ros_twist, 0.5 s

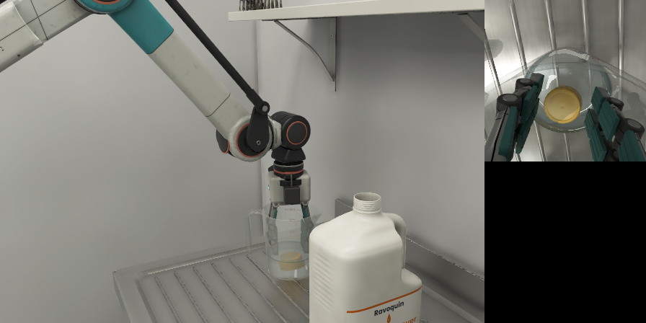R 743 15 70, -1 -1 -100, 94 -34 -1, 56. Camera 274 -852 544, 37 89 -28, 92 -40 -4

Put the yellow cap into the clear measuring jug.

twist: {linear: {x: -0.001, y: 0.001, z: 0.097}, angular: {x: 0.01, y: -0.01, z: 0.00}}
gripper: {position: 0.054}
